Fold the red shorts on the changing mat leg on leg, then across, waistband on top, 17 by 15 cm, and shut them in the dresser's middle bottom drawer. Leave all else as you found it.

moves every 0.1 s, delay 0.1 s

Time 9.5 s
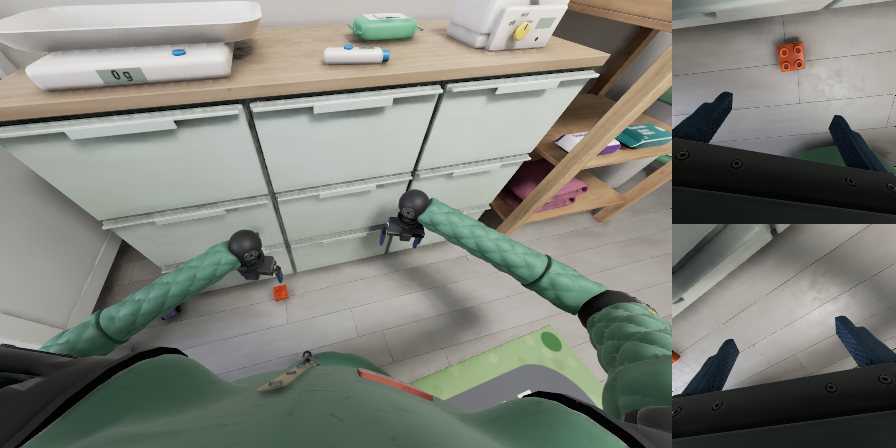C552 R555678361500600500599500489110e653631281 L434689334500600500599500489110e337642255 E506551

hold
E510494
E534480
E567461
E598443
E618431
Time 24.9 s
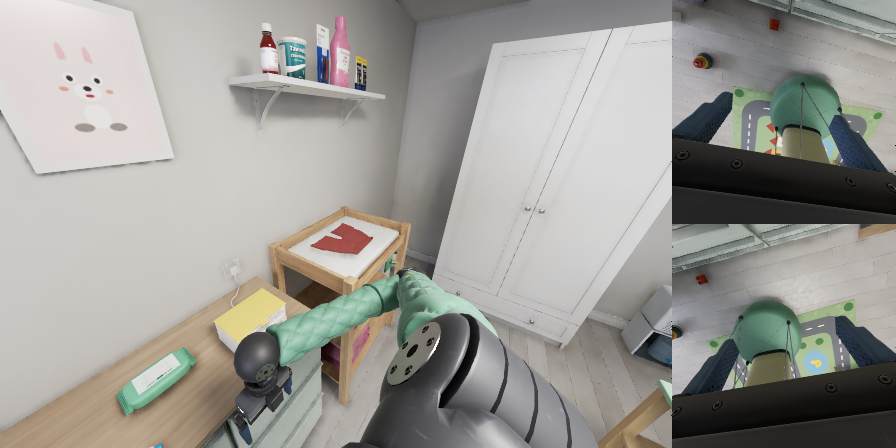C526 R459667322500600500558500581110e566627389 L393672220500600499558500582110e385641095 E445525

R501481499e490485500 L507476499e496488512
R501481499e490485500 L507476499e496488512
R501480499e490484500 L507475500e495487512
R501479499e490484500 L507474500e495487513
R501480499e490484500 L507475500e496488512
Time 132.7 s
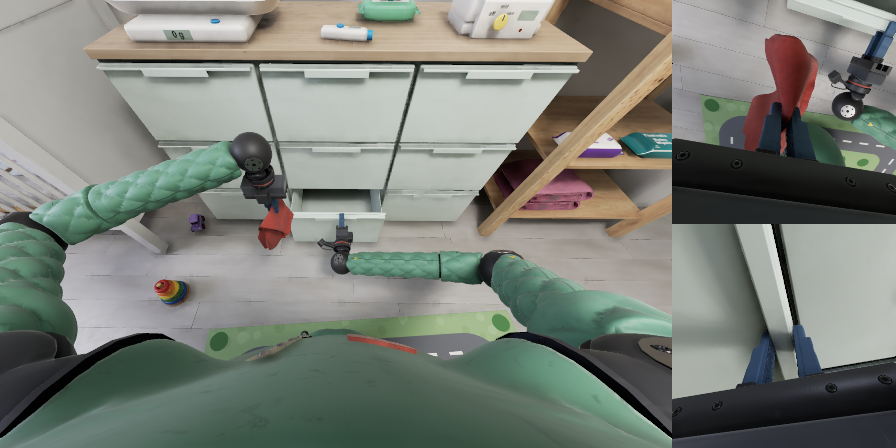C557 R503701389502501600500400501022e614651305 L449640352500600501600500500008e334604307 E500556

R501499475
R501499476
R501499476
R500499475
R499499476498500500500
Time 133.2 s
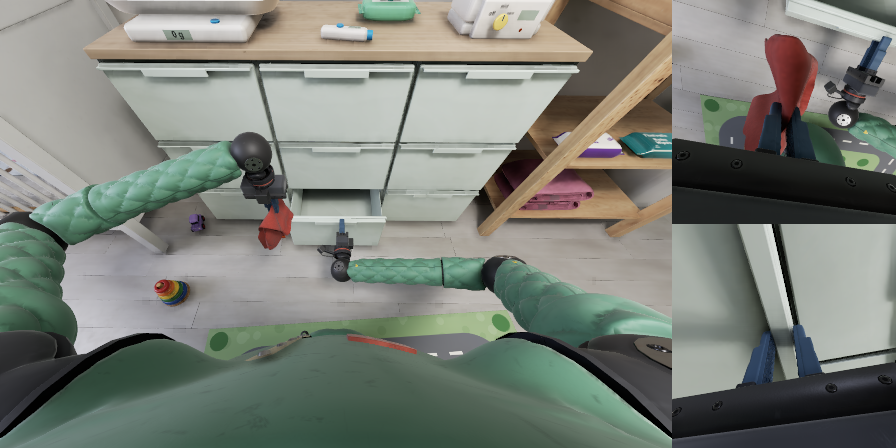C557 R503701382502501600500400501022e615652302 L449640352500600501600500500008e334604307 E500556

R499499475
R499499475
R500498480
R500501503500500500500
hold
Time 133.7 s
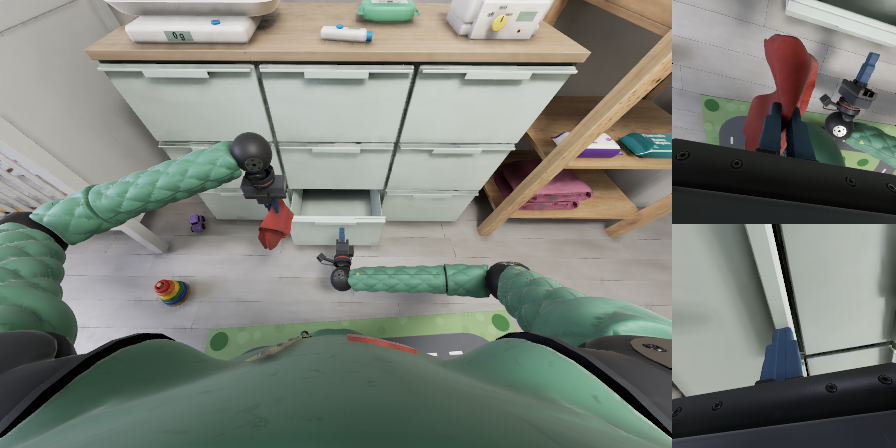C557 R503701374502503600500400503000e617654298 L449640353500600501600500500008e334605307 E500556

hold
hold
hold
R501496500497500500500
R501493500494500500500
R502491500492500501500
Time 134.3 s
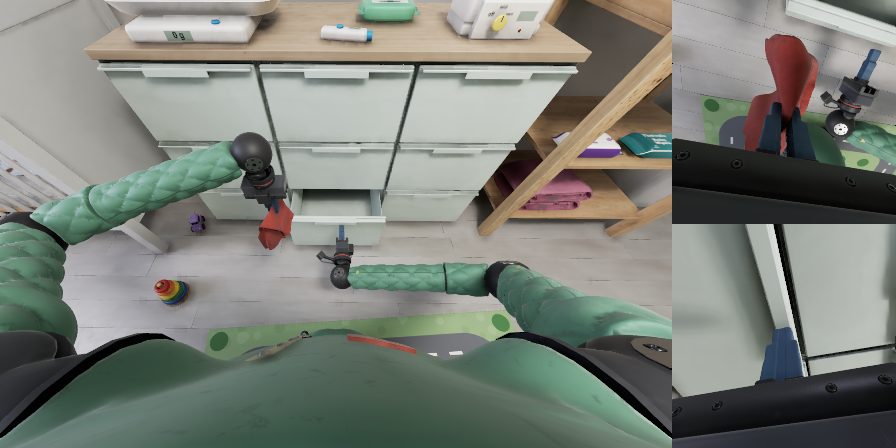C557 R503700376502505600500400505000e617653299 L449640353500600501600500500008e334605307 E500556

R502491499492500501500
R502491499492500500500
R501491499491500500500e507491506
R501490499490500500500
R501490499490500500500
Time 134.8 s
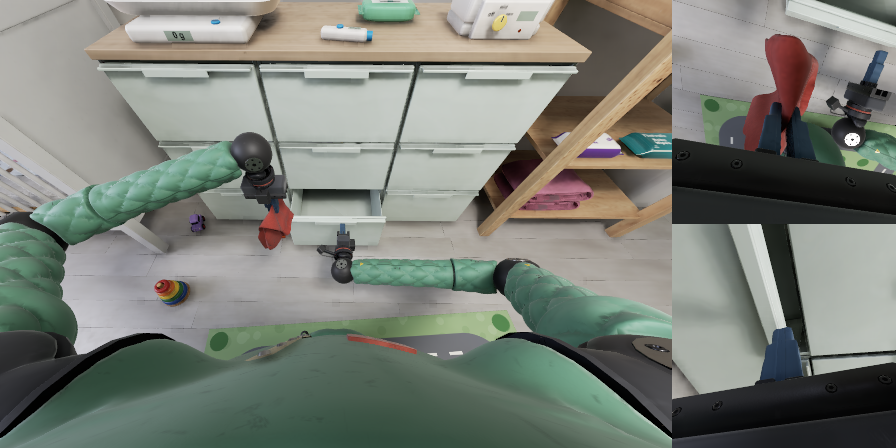C557 R504695376502520598501402520000e621650300 L449640353500600501600500500008e334605307 E500556

R501492500490500500500
R501492501488500500500
R502492503486500500500
R503492505485500500500
R504492509483500501500e504485515
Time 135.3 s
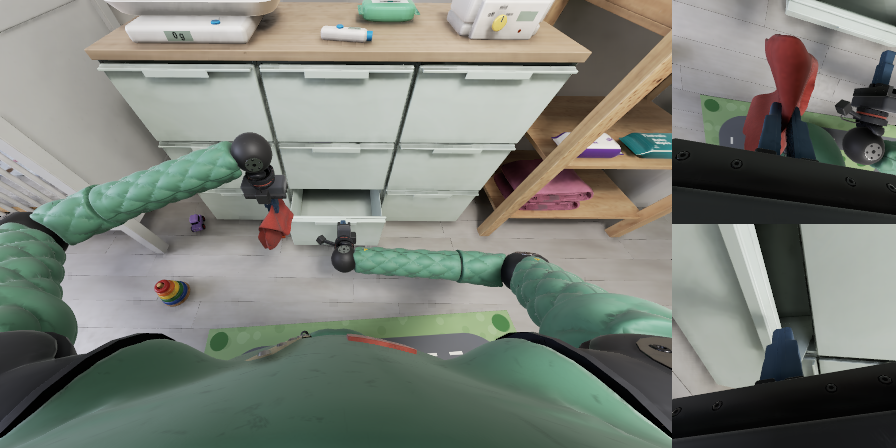C557 R504690376501541591501409541000e625646302 L449640353500600501600500500008e334605307 E500556

R505492512483500501500
R505493514483500500500
R505496514483500500500
R505499514483500500500
R504502513483500500500
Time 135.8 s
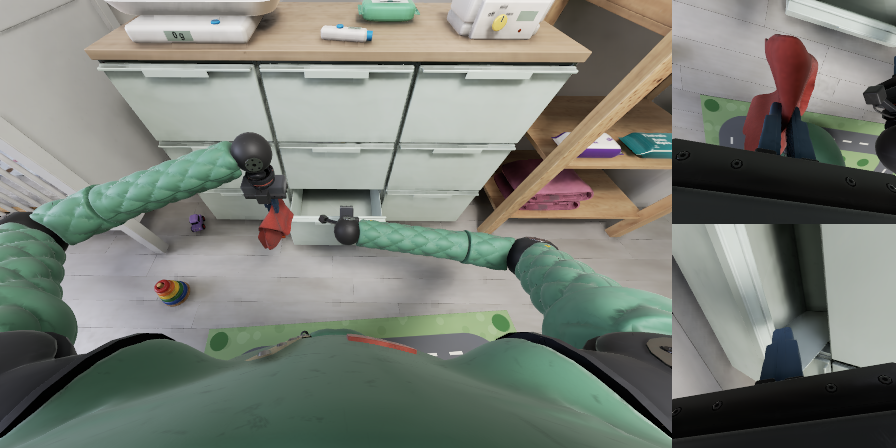C557 R507687383501568573501427568000e627638310 L449640353500600501600500500008e334605307 E500556

R504504514483500500500
R504505515484500500500
R503507515484500500500
R502508515484500500500e491490516
R502509513484500500500
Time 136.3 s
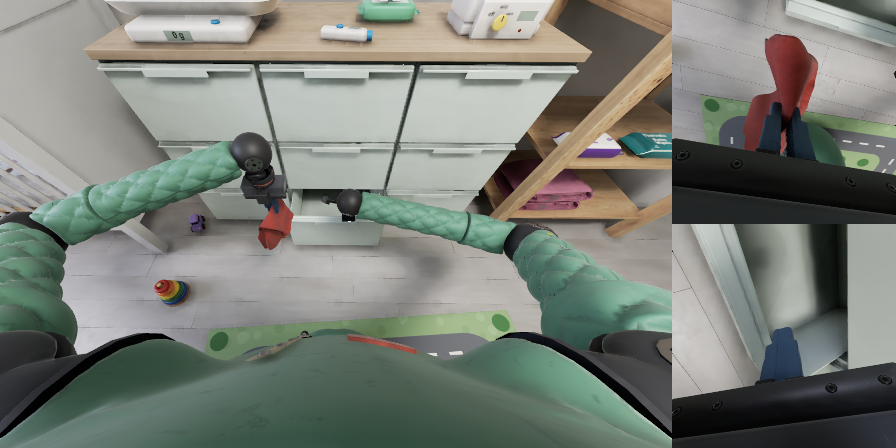C557 R509688390501586552501448586000e625633317 L449640353500600501600500500008e334605307 E500556

R502509511486500501500
R502509508488500501500
R501510505490500500500
R500510504492500500500
R501511504493500500500
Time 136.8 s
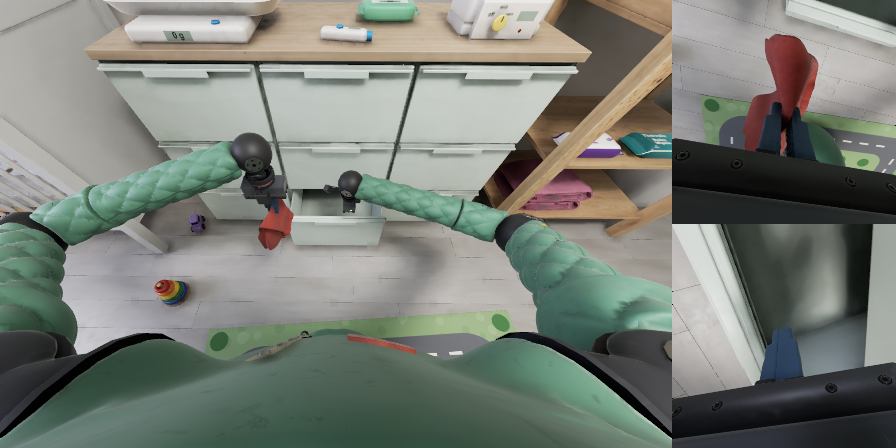C557 R510694396500597526502474597000e620631322 L449640353500600501600500500008e334605307 E500556

R501513504494500500500
R500514503494500500500
R500514502494500500500
R500514502495500500500
R500514501495500500500
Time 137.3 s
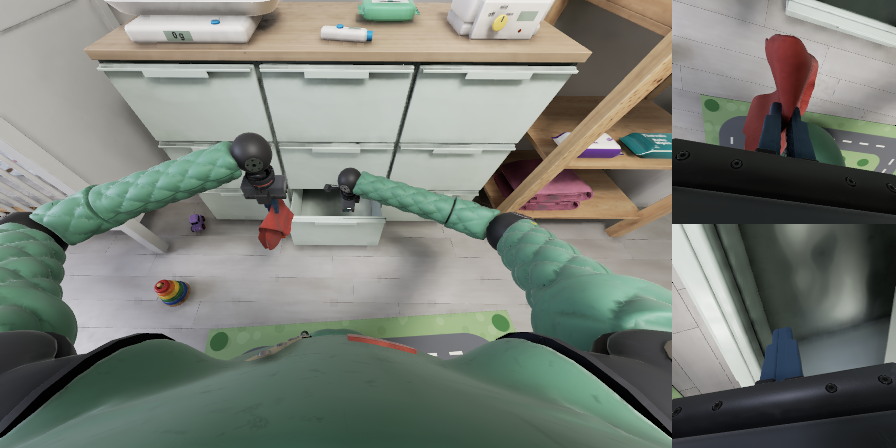C557 R510701398500599513502487599000e615632324 L449640353500600501600500500008e334605307 E500556

R500513499496500500500
R500507499498500500500
hold
hold
hold
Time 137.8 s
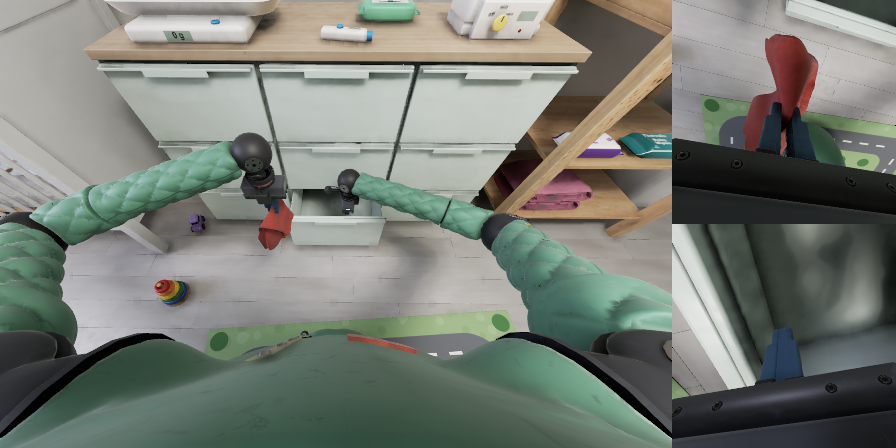C557 R510706398500600507502493600000e613633324 L449640353500600501600500500008e334605307 E500556

R500501499
R500501497
R501501495
R501501494
R500501494
R500501494
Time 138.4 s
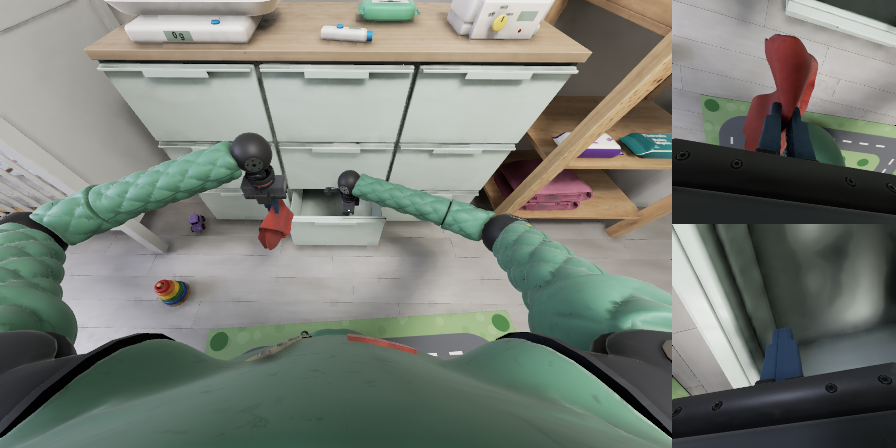C557 R510706396500600507502493600000e614634324 L449640353500600501600500500008e334605307 E500556

R500500494
R500500494
R500500494
R500501494
R500500495
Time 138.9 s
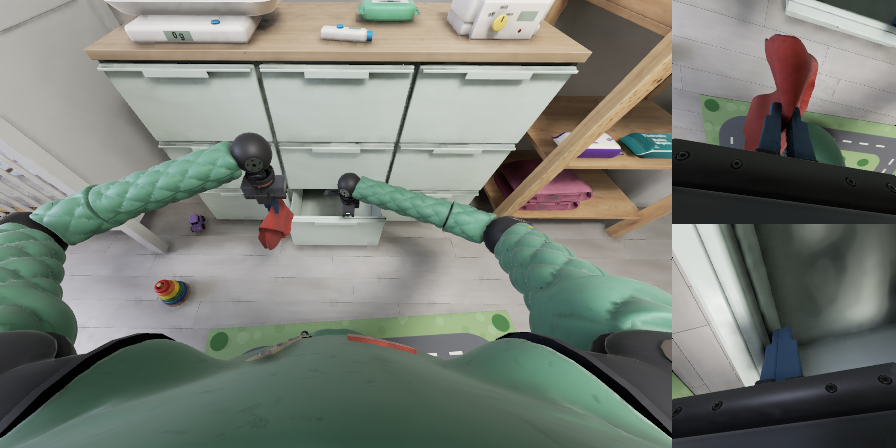C557 R510706393500600507502493600000e615634322 L449640353500600501600500500008e334605307 E500556

R500501493
R500500492
R500501490
R500501488
R500501486
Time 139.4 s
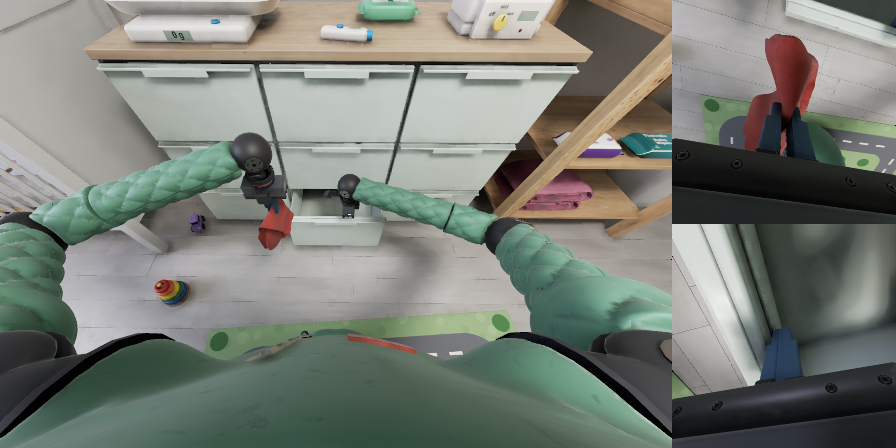C557 R510706392500600508502492600000e615635322 L449640352500600501600500500008e334605307 E500556

R500500500500500500500
R500500500499500500500
hold
R501501497
hold
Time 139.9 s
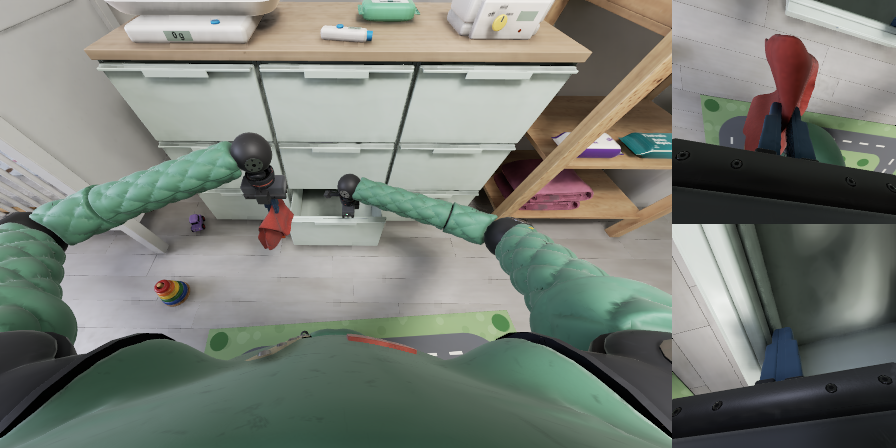C557 R509706392500600508502492600000e615635322 L449640353500600501600500500008e334605307 E500556

hold
R501498499499500500500 L501500501500499500500
R502495500 L502500502500497500500
R502492501499500500500 L502500503500496500500
R502491502 L502500503500496500500
R502492503499500500500 L502500504500496499500
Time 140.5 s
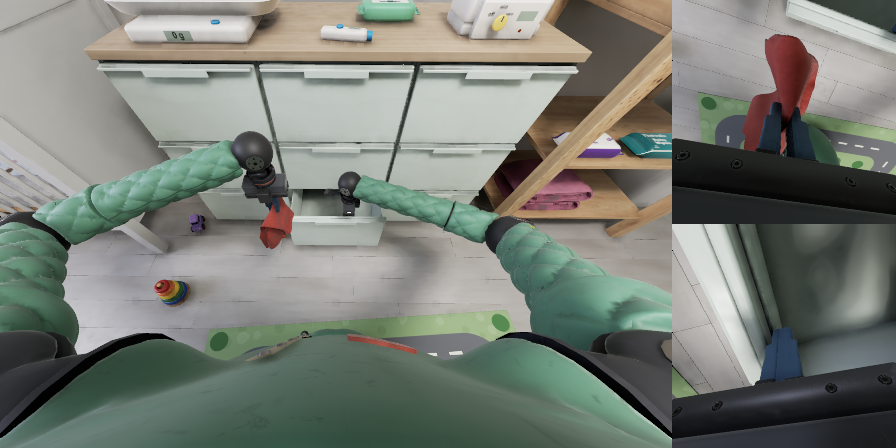C557 R510704393500600507502493600000e615634322 L450640354500600500600500504008e334605307 E500556

R502493503 L503501504501496499500
R502491504 L503501504501495500500
R503490503 L503501504500495500500
R505488502 L503500505500495500500
R507487502 L504501506500495500500
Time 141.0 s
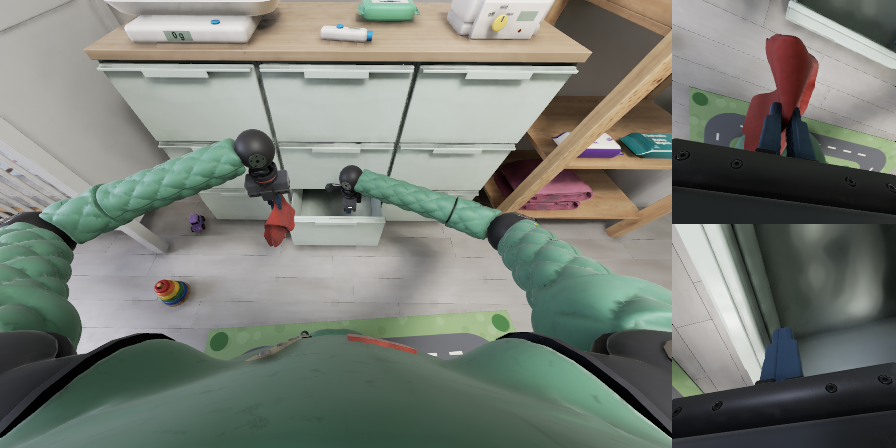C557 R511699395500600506502494600000e616632324 L451640356501600501599498513008e336606308 E500556

R508486502 L504501506500495499500
R509487501 L504501506500494499500
R510488500 L504500507501494500500
R512489500 L505500508501494500500
R512492501 L505501508500494499500
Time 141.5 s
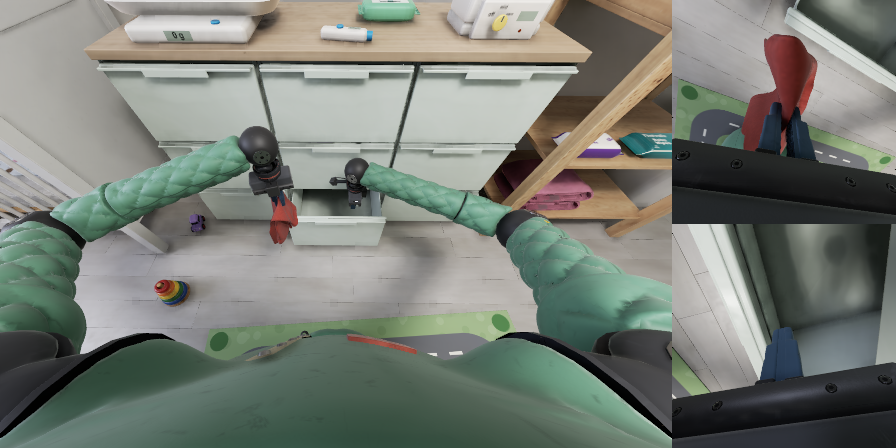C557 R516691395500600506502494600000e621629324 L453641360502600501597497524008e338608310 E500556

R510494501 L506501508500494499500
R511496501 L506501509500493500500
R513497501 L506501509500493500500
R514497501499500500500 L506502509501494499500
R514497501 L507502509501494499500
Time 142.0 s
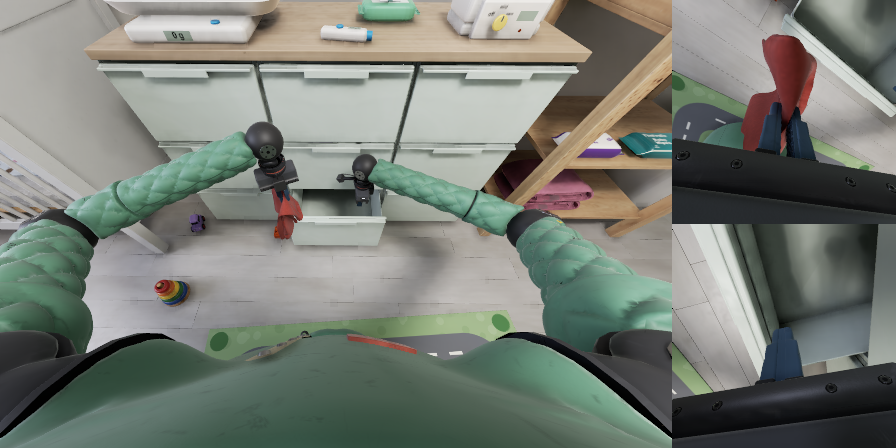C557 R523688396500600506502494600000e626626322 L456641365503600502593496536008e342610313 E500556

R515497501 L507502510500493499500
R515498501 L507501510500493500500
R515498501 L506501510500493500500
R515498501 L507501511501493499500
R515499502 L507502511501492499500
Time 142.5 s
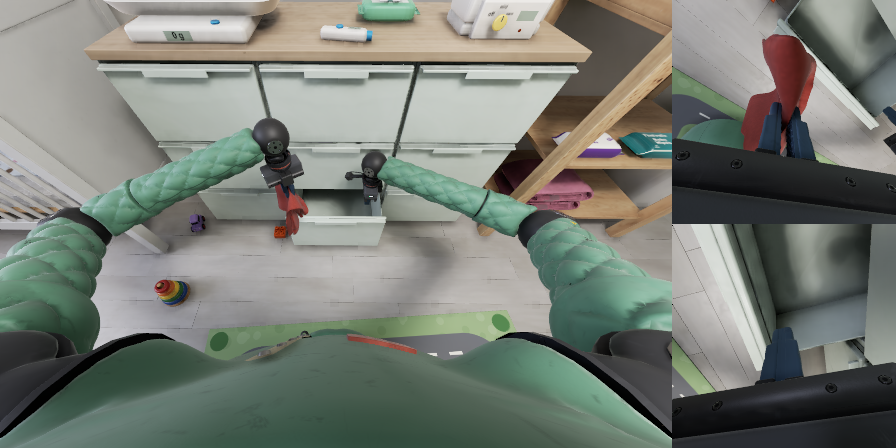C557 R530687397500600505502495600000e631624319 L460642371504600502588495548008e346613316 E500556

R514499502 L507502511502490499500
R512499501 L508503512502488499500
R512499501499500500500 L509503512502488499500
R511499501 L510503513502488499500
R509499501 L510503513502488499500e512505508
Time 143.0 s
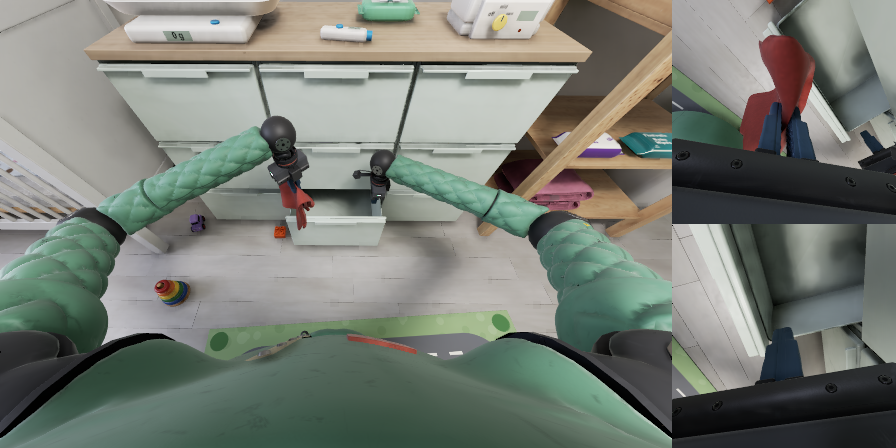C557 R538686397500600504502496600000e635622317 L464644378505600506576492564008e351616319 E500556

R507500500 L510504513502489499500e512504508
R506500500 L510504513502489499500e512505508
R506500501 L511504513502489499500
R506501501 L511504514502489499500
R505500501 L511504513502489499500
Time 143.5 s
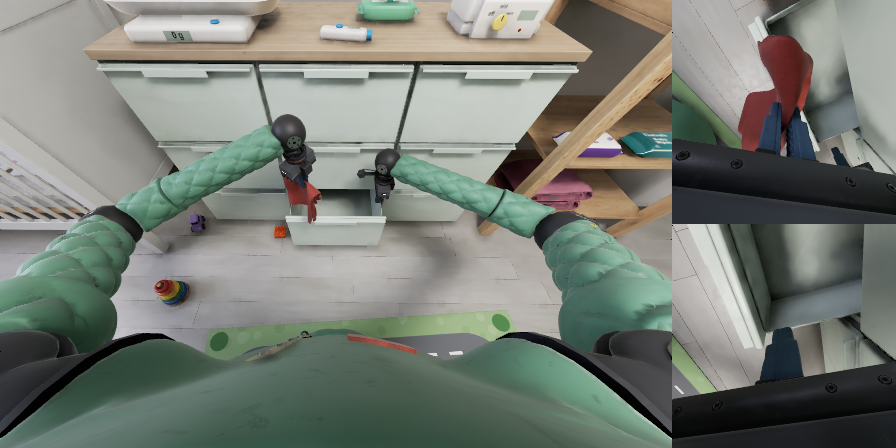C557 R541686398500600504502496600000e638621316 L470645385506599510561489578008e357619322 E500556

R505500500 L511505513503489498500
R505500500 L511505513502490498500
R504501500 L511505514502490499500
R504501501 L512505514502490499500
R504500500 L511505513502490499500
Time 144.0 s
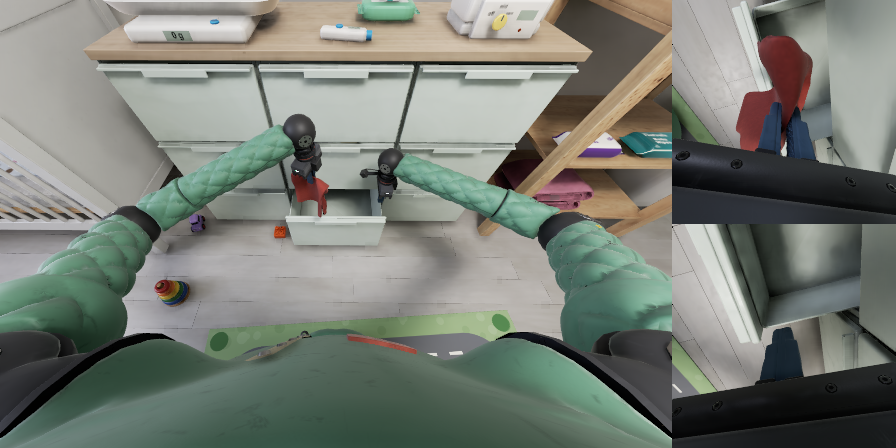C557 R544686398500600504502496600000e639620315 L476648393505599515544484588008e365623325 E500556

R503500500 L511505512502491499500
R502500500 L511505512502491499500
R502500500 L510504512502492499500
R502500500 L509504511501492499500
L510504511501492499500
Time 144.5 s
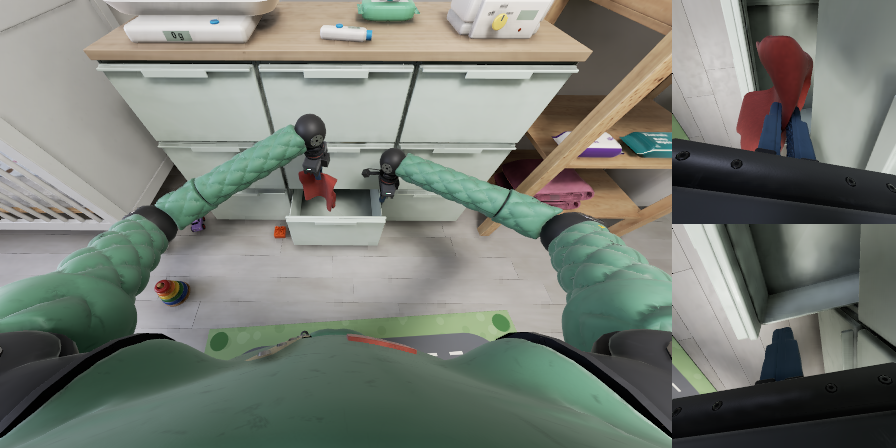C557 R545686399500600504502496600000e640619314 L482651400504598518528481594008e373627328 E500556

R501500500 L509504511502493499500e513501507
R501500500 L508504510502493499500
L508503508501494499500
L504502505501496500500
hold
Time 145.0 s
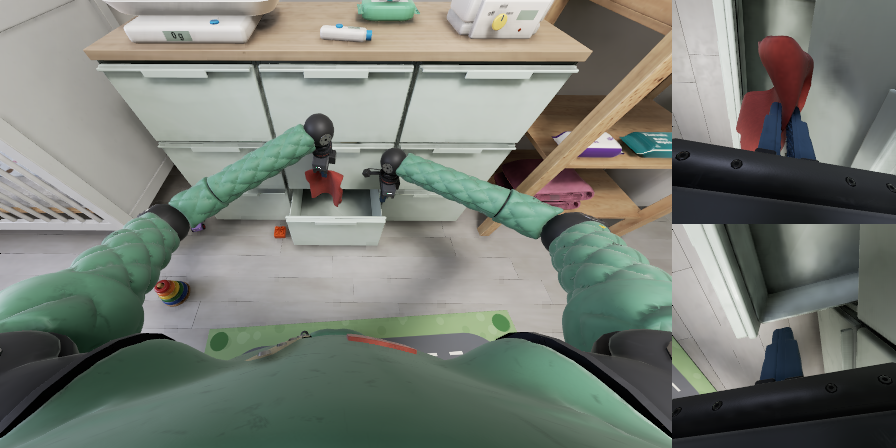C557 R546686399500600504502496600000e640619314 L487653405503598520516480597008e380628331 E500556

L500500499
hold
hold
hold
L499501500
